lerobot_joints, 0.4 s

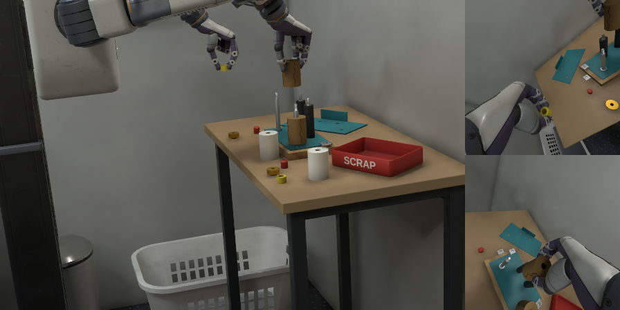R joints 101 20 -103 98 -112 56 -123, 571 44 207, 0 0 -100, 86 51 0, 36, tips 15 20 124, 25 71 125, 6 71 125, -10 41 57, -22 41 51. L joints 112 83 -118 132 57 -61 58, 459 323 178, -1 0 -100, -100 -1 1, 14, tips 15 -31 124, 24 -61 125, 6 -60 125, -10 -43 56, -22 -41 51. Torso joints 697. Base. Camera -4 -1795 540, 21 94 -28, 97 -24 -8
{"right_j1.pos": 100.7, "right_j2.pos": 20.1, "right_j3.pos": -102.6, "right_j4.pos": 97.7, "right_j5.pos": -112.1, "right_j6.pos": 55.8, "right_j7.pos": -123.1, "right_grip.pos": 37, "right_thumb_x.pos": 15.1, "right_thumb_y.pos": 20.1, "right_thumb_z.pos": 124.4, "right_index_x.pos": 25.1, "right_index_y.pos": 70.6, "right_index_z.pos": 125.5, "right_middle_x.pos": 6.0, "right_middle_y.pos": 71.0, "right_middle_z.pos": 125.0, "right_ring_x.pos": -9.6, "right_ring_y.pos": 41.3, "right_ring_z.pos": 57.0, "right_little_x.pos": -21.7, "right_little_y.pos": 41.4, "right_little_z.pos": 51.4, "left_j1.pos": 112.2, "left_j2.pos": 82.9, "left_j3.pos": -118.5, "left_j4.pos": 131.7, "left_j5.pos": 56.9, "left_j6.pos": -61.2, "left_j7.pos": 58.4, "left_grip.pos": 15, "left_thumb_x.pos": 14.9, "left_thumb_y.pos": -31.1, "left_thumb_z.pos": 124.4, "left_index_x.pos": 23.9, "left_index_y.pos": -60.9, "left_index_z.pos": 125.3, "left_middle_x.pos": 6.2, "left_middle_y.pos": -59.6, "left_middle_z.pos": 125.2, "left_ring_x.pos": -10.1, "left_ring_y.pos": -43.1, "left_ring_z.pos": 56.0, "left_little_x.pos": -21.7, "left_little_y.pos": -41.3, "left_little_z.pos": 51.1, "t1.pos": 697.0, "forward.pos": 0.0, "left.pos": 0.0, "turn_left.pos": 0.0}

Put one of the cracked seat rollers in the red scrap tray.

{"right_j1.pos": 100.6, "right_j2.pos": 32.3, "right_j3.pos": -103.6, "right_j4.pos": 97.1, "right_j5.pos": -110.0, "right_j6.pos": 53.7, "right_j7.pos": -130.4, "right_grip.pos": 22, "right_thumb_x.pos": 17.4, "right_thumb_y.pos": 49.8, "right_thumb_z.pos": 115.5, "right_index_x.pos": 22.3, "right_index_y.pos": 53.4, "right_index_z.pos": 120.6, "right_middle_x.pos": 5.2, "right_middle_y.pos": 56.2, "right_middle_z.pos": 119.9, "right_ring_x.pos": -10.6, "right_ring_y.pos": 42.2, "right_ring_z.pos": 56.1, "right_little_x.pos": -21.1, "right_little_y.pos": 40.6, "right_little_z.pos": 52.1, "left_j1.pos": 112.3, "left_j2.pos": 82.9, "left_j3.pos": -118.4, "left_j4.pos": 131.7, "left_j5.pos": 56.9, "left_j6.pos": -61.3, "left_j7.pos": 58.4, "left_grip.pos": 0, "left_thumb_x.pos": 15.9, "left_thumb_y.pos": -39.7, "left_thumb_z.pos": 122.0, "left_index_x.pos": 22.9, "left_index_y.pos": -55.3, "left_index_z.pos": 123.5, "left_middle_x.pos": 6.4, "left_middle_y.pos": -55.2, "left_middle_z.pos": 123.1, "left_ring_x.pos": -10.2, "left_ring_y.pos": -43.4, "left_ring_z.pos": 55.8, "left_little_x.pos": -21.0, "left_little_y.pos": -40.5, "left_little_z.pos": 51.8, "t1.pos": 697.1, "forward.pos": -0.1, "left.pos": 0.0, "turn_left.pos": 0.0}
